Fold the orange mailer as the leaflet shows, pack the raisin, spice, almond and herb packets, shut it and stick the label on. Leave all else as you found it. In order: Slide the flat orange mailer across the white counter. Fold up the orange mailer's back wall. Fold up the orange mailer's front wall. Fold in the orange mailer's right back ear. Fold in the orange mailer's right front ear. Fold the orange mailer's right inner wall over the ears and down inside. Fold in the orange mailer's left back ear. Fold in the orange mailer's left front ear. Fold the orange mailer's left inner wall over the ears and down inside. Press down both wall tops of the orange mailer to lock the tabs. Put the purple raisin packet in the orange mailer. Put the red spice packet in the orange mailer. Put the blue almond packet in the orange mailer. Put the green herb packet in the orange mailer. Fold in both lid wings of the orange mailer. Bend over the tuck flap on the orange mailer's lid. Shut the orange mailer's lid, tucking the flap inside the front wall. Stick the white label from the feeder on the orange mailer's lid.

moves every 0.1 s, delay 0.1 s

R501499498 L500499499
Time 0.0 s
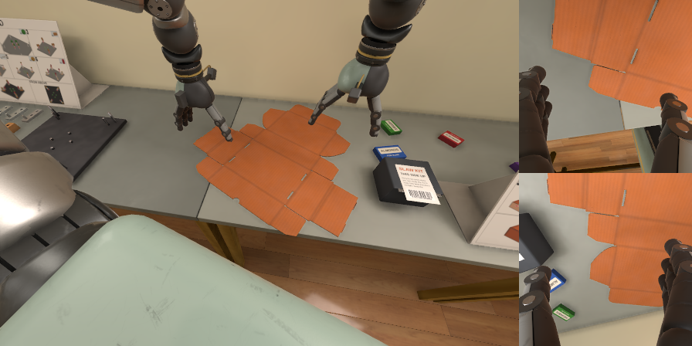C554 R554579344500600499409500542126t500425645i523574647m500574647r477574647e579497272 L462592351500600500591500459126t500576645i523426647m500426647r477426647e408493303 E525553

E491499
L501499498 E467495
L501499498 E434490
E402486
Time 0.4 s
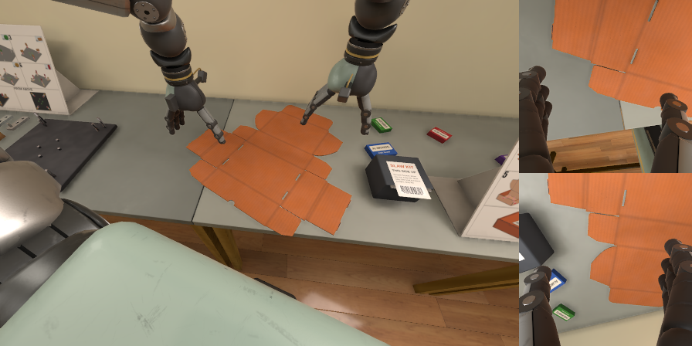C554 R545579347500600499406500535126t500425645i523574647m500574647r477574647e575498277 L453592347500600499594500466126t500576645i523426647m500426647r477426647e402494296 E521553

E380482
E370481
E376482
E398485
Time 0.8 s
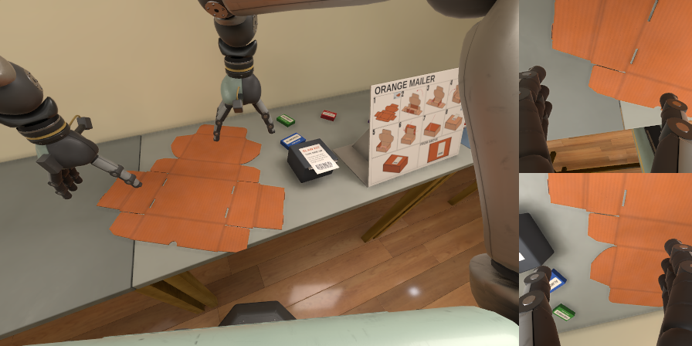C550 R482581352500600499401500485126t500425645i523574647m500574647r477574647e542499306 L401594307500600499599500516126t500576645i523426647m500426647r477426647e382495238 E492548

E431490
hold
hold
hold
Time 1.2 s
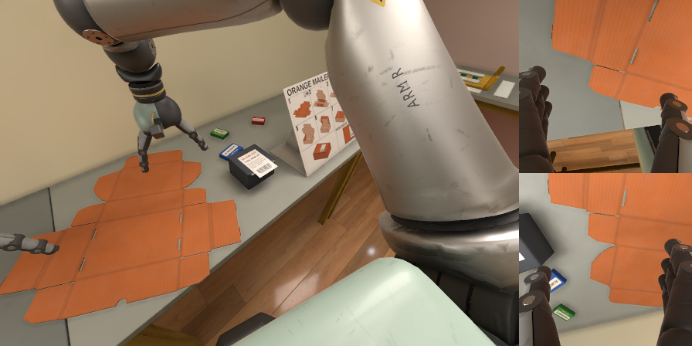C547 R446582340501600500410500456126t500425645i523574647m500574647r477574647e517500314 L382595273500600499590500544126t500576645i523426647m500426647r477426647e384496201 E475546

hold
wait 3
R501498499 L501497499
R501494499e498496500 L501494499e500495502
R502489499e498491500 L502489499e499489503
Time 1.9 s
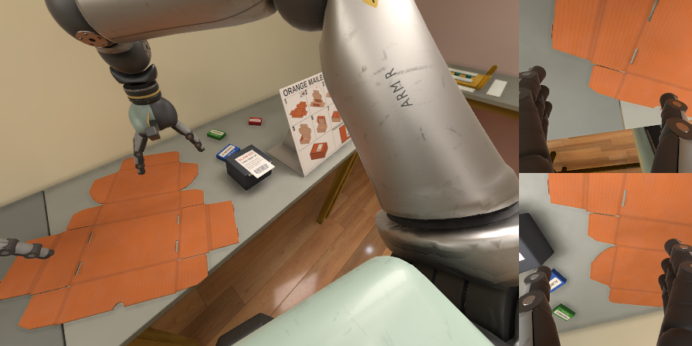C547 R445581340501600500410500455126t500425645i523574647m500574647r477574647e516500313 L382595272500600499589500545126t500576645i523426647m500426647r477426647e385496200 E474546

R502484499e498486501 L502484500e499485503
R502481499e498483500 L502480500e500481503
R501476500e497480498 L501476499e501479502
R501474500e497479497 L501473499e502478501
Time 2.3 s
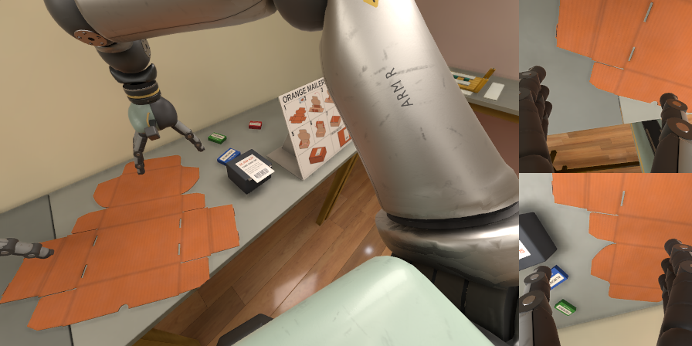C547 R445581339501600500410500455126t500425645i523574647m500574647r477574647e517500314 L382595272500600499589500545126t500576645i523426647m500426647r477426647e385496200 E474546

R502477499e498480499 L501476499e501479502
R502478499e498480500 L502478500e500479503
R502478500e498480500 L502479500e500479503
R501478500e497481500 L502478500e500479503
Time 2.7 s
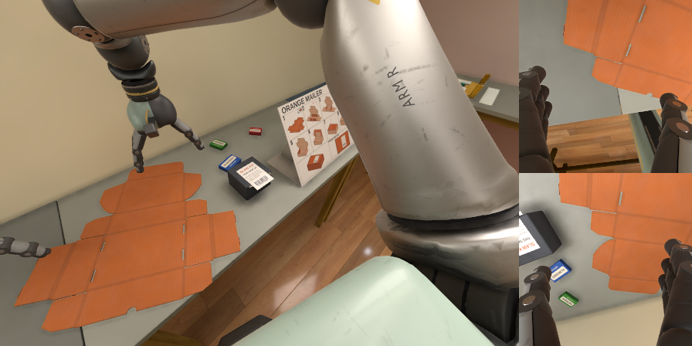C547 R445580340501600500410500455126t500425645i523574647m500574647r477574647e516500313 L382593272500600500589500545126t500576645i523426647m500426647r477426647e385496200 E474546

R501480499e497482500 L501480499e499480503
R501479499e498481500 L501479499e499480502
R502478499e498480500 L502478499e500479502
R502478499e498480500 L502477499e500479502
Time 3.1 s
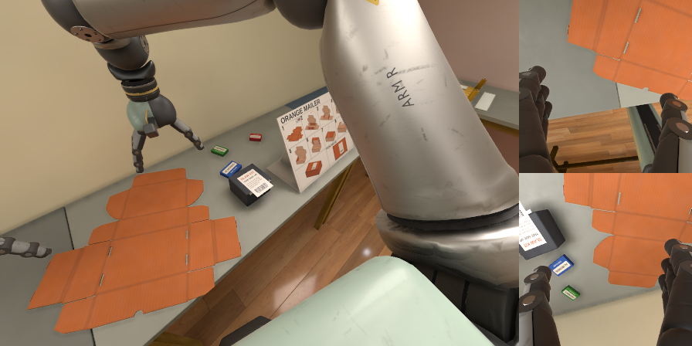C547 R445580340501600500410500455126t500425645i523574647m500574647r477574647e516500313 L382593272500600499589500545126t500576645i523426647m500426647r477426647e385496200 E474546

R502479499e498481500 L502479499e500479503
R502479500e498481500 L502479500e500480503
R502479500e498481500 L501479500e500480503
R502479499e498481500 L501478499e500480503
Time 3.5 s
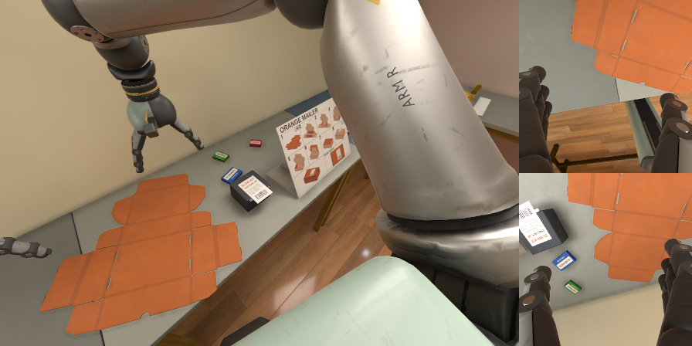C547 R445580340501600500410500455126t500425645i523574647m500574647r477574647e516500313 L382593272500600499589500545126t500576645i523426647m500426647r477426647e385496200 E474546

R502480499e498482500 L502479499e499480503
R502479499e497481500 L502479499e500480503
R502479499e497481499 L502479499e500480503
R502480499e497482500 L502479500e500481503
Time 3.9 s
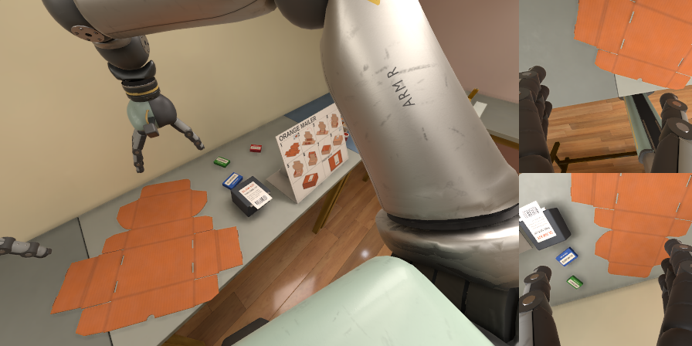C547 R445580340501600500410500455126t500425645i523574647m500574647r477574647e517500313 L382593272500600499589500545126t500576645i523426647m500426647r477426647e386496199 E474546

R502481499e497482500 L501480500e499481503
R501481500e497482500 L501481499e499481503
R501482500e498482501 L502482499e499481503
R502486499e498485503 L502486499e498483504
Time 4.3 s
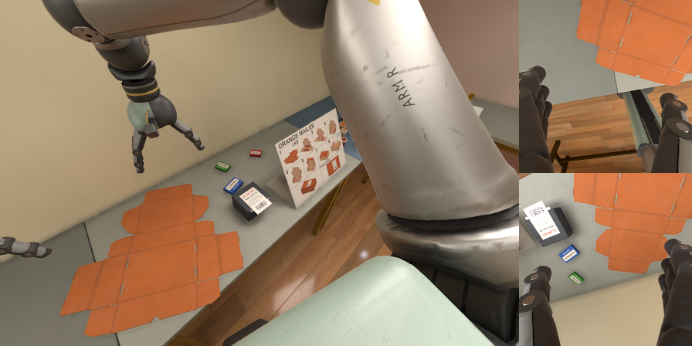C547 R445580340501600500410500455126t500425645i523574647m500574647r477574647e516500313 L382594272500600499589500545126t500576645i523426647m500426647r477426647e385496199 E474546

R503491499e498491502 L502491499e498490504
hold
hold
L501498500
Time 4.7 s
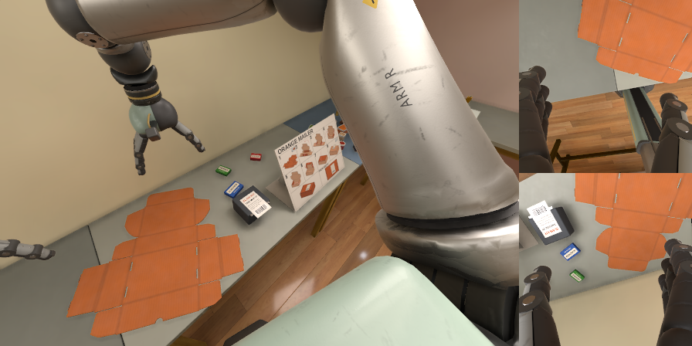C547 R445582340501600500411500455126t500425645i523574647m500574647r477574647e517501314 L382595272500600499589500545126t500576645i523426647m500426647r477426647e385497200 E474546

hold
hold
R502499499 B499500502
B490502511
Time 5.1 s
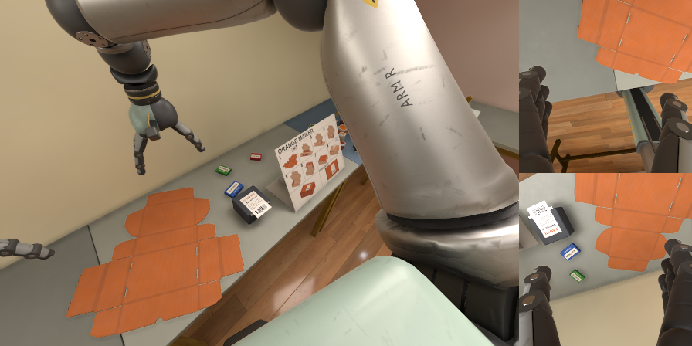C547 R445582340501600500410500455126t500425645i523574647m500574647r477574647e517500314 L382595272500600499589500545126t500576645i523426647m500426647r477426647e385496200 E474546

B476504528
B462506545
B453507556
B449507560
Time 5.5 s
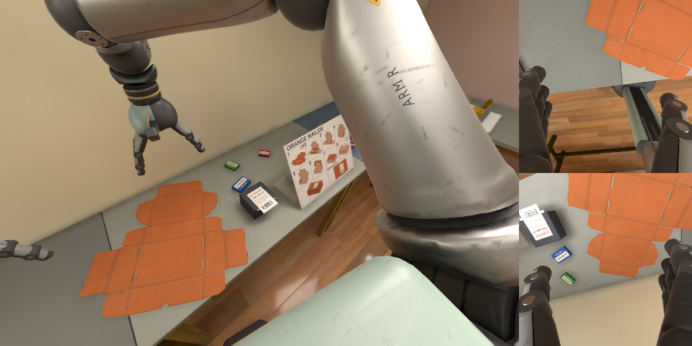C548 R445582338501600499410500456126t500425645i523574647m500574647r477574647e518500309 L382595270500600498589500545126t500576645i523426647m500426647r477426647e385496195 E474546

B452506556
B461505546
B474504531
B490501513
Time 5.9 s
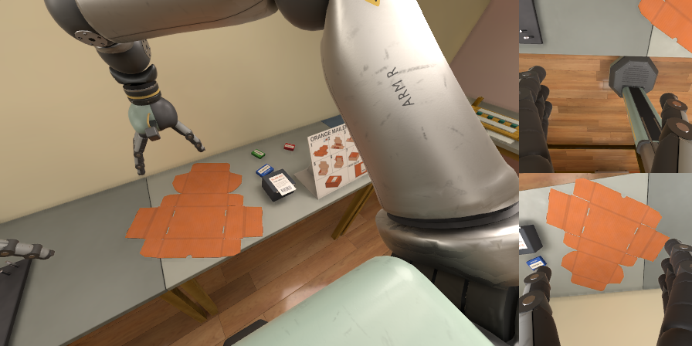C546 R445581341501600501411501455126t500425645i523574647m500574647r477574647e517501318 L382595273501600501589499545126t500576645i523426647m500426647r477426647e385497204 E474546

hold
hold
hold
hold
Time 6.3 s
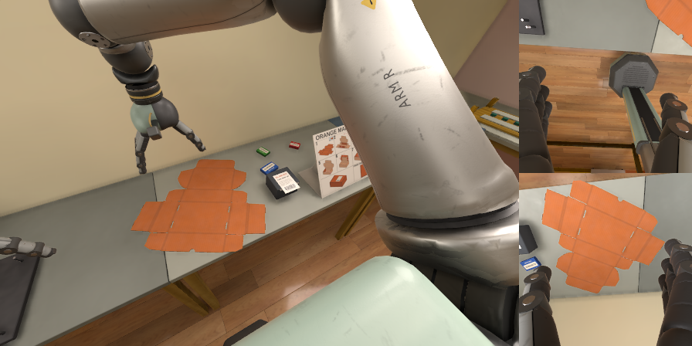C547 R445582340500600499410500456126t500425645i523574647m500574647r477574647e516501313 L382595272500600499589500545126t500576645i523426647m500426647r477426647e384496200 E474546

hold
hold
hold
hold
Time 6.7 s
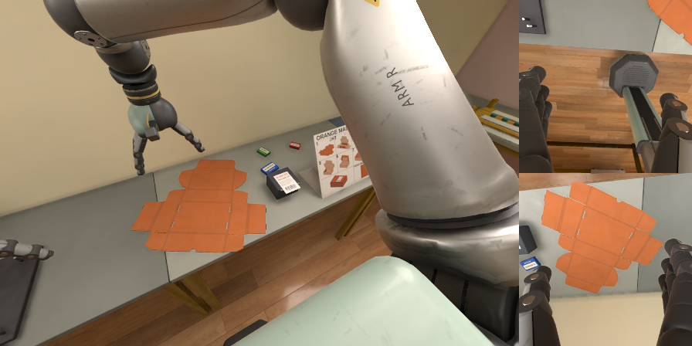C547 R445581339501600500411501455126t500425645i523574647m500574647r477574647e517500314 L382595272500600500589500545126t500576645i523426647m500426647r477426647e385497200 E474546

hold
R513519508499500504500t500501500i500499500m500499500r500499500 Lt500498500i500502500m500502500r500502500
R526538514498500508500t500505500i500495500m500495500r500495500 Lt500495500i500505500m500505500r500505500
R533545519497499510500t500508500i500492500m500492500r500492500 Lt500492500i500508500m500508500r500508500
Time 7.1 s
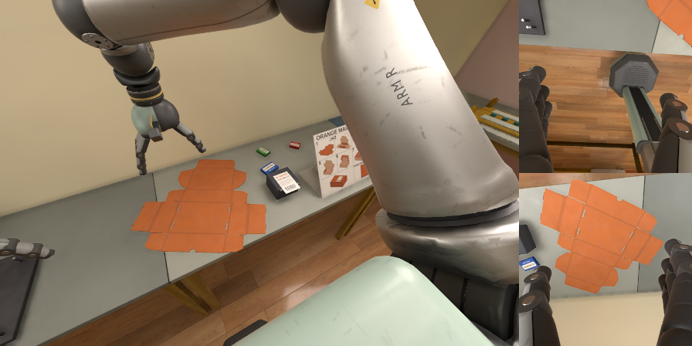C547 R447585341499600499410498456126t500425645i523573647m500573647r477573647e521502317 L382595272501600499589500545126t500575645i523427647m500427647r477427647e385496200 E474546

R533545520497499510500t500510500i500490500m500490500r500490500 Lt500490500i500510500m500510500r500510500
R531546520497500510500t500510500i500490500m500490500r500490500e544530527 Lt500490500i500510500m500510500r500510500
R529546519497500510500t500508500i500490500m500490500r500490500e542530522 Lt500492500i500510500m500510500r500510500
R529545518497499510500t500507499i500496499m500496499r500496499e540531518 Lt500493500i500510500m500510500r500510500
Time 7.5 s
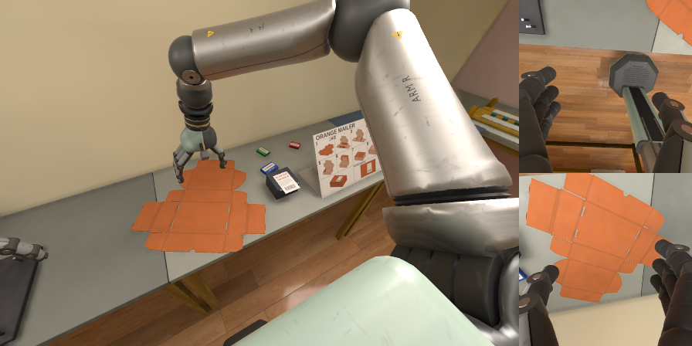C547 R459606350484599494412483455108t500436646i523562647m500562647r477562647e541514333 L382595272500600499589500545108t500564645i523438647m500438647r477438647e384496199 E474546

R529546518497499509500t500506499i500496499m500496499r500496499 Lt500494500i500511500m500511500r500511500
R530547519497500509500t500499500i500499500m500499500r500499500 Lt500493500i500511500m500511500r500511500
R531546520497500510500t500511502i500491501m500491501r500491501 Lt500493500i500511500m500511500r500511500
R531546520497500510500t500499499i500498500m500498500r500498500e534543507 Lt500492499i500511500m500511500r500511500
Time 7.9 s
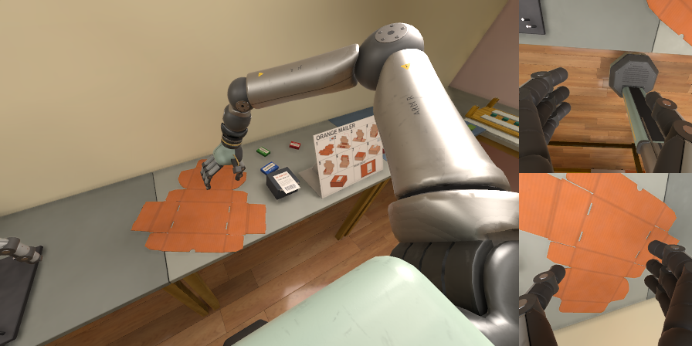C547 R471627358471595489416469456096t500442645i523556646m500556646r477556646e558529340 L382595272500600500589500545088t500557646i523451647m500451647r477451647e385497200 E474546

R531547519497500510500t500502499 Lt500491499i500505500m500505500r500505500
R530547519497499510500 Lt500490500i500504500m500504500r500504500
R527543517498499509500 Lt500490500
R517526510499500505500i500501500m500501500r500501500 Lt500498500i500503500m500503500r500503500
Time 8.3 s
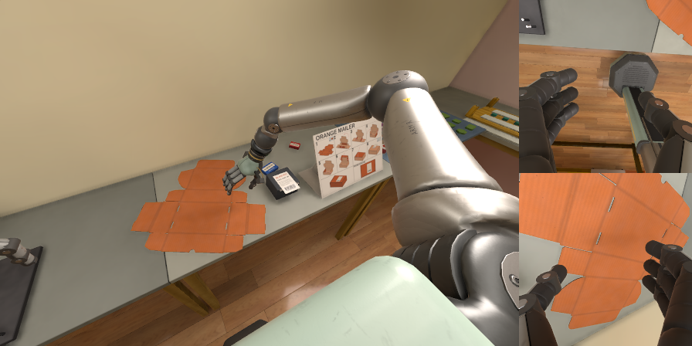C547 R483648367457589483422454457091t500444645i523553647m500553647r477553647e571547342 L381595272500600499589500545070t500548645i523460647m500460647r477460647e384497199 E474546

R506507503 Lt500488499i500509499m500509499r500509499
Lt500498500i500501500m500501500r500501500
Lt500498500i500499500m500499500r500499500
Li500496500m500496500r500496500
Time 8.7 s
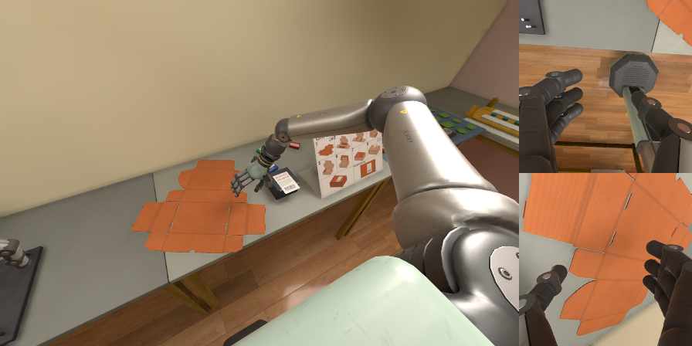C547 R488655370453586482424450458092t500444645i523554647m500554647r477554647e574552341 L382595272500600499589500545056t500539645i523466646m500466646r477466646e384497199 E474546

hold
R500499498 L502499498
R500498497
hold
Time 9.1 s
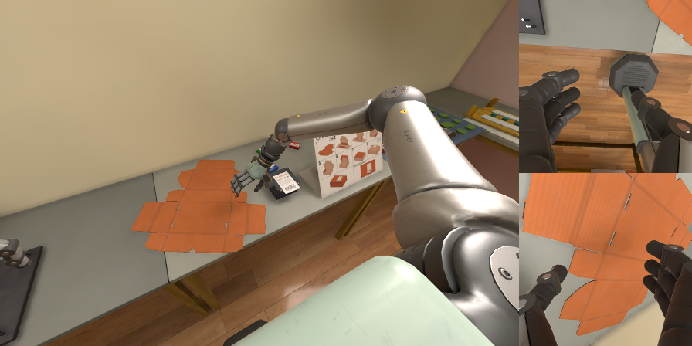C547 R488655370453587482424450458092t500445645i523554647m500554647r477554647e574552341 L382595271500600499589500545060t500540645i523462647m500462647r477462647e384497199 E474546

hold
hold
hold
L500499499
L499498499501498500500
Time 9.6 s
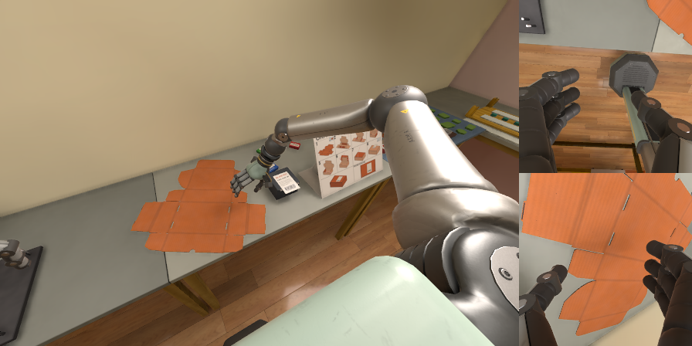C547 R488654369453587482424450458092t500445645i523554647m500554647r477554647e574552341 L382595271500600499589500545060t500540645i523462647m500462647r477462647e384497199 E474546

R501499499 L496498500503496499500
L492499500504493498500
L488499501505490497500e495507491
L485498502507487496500e495509488
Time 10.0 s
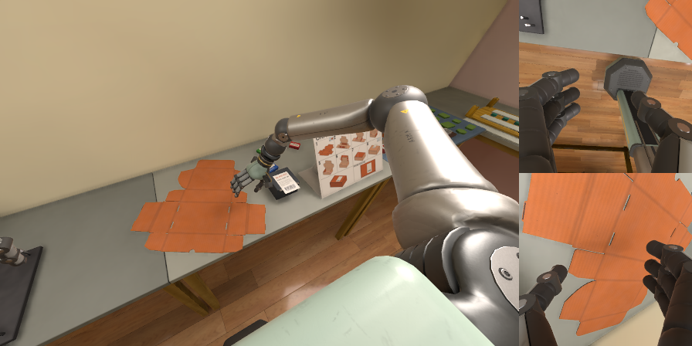C547 R488654369453586482424450458092t500445645i523554647m500554647r477554647e574552341 L379595272502600504585496552060t500540645i523462647m500462647r477462647e383498197 E474546

L482498503508484495500e492513484
L479500503509482494500e490517482
L475501503510480493500e489520480
L473503504512477492500e488525478
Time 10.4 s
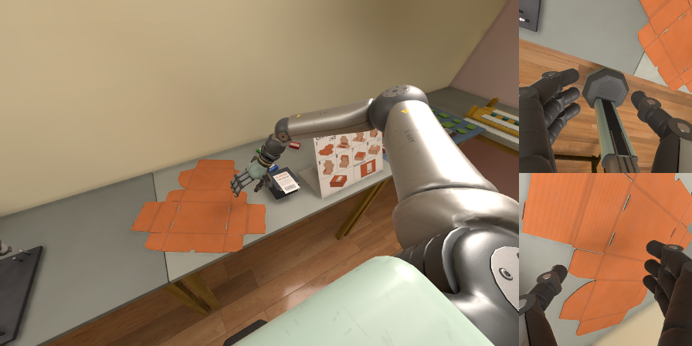C547 R488654369453586482424450458092t500445645i523554647m500554647r477554647e574551341 L370595274508598518569482570060t500540645i523462647m500462647r477462647e380504189 E474546

L472505503512475490500e488528478
L470508503512474488500e488532479
L470512504512473486500e488537480
L471517505511473485500e488541483
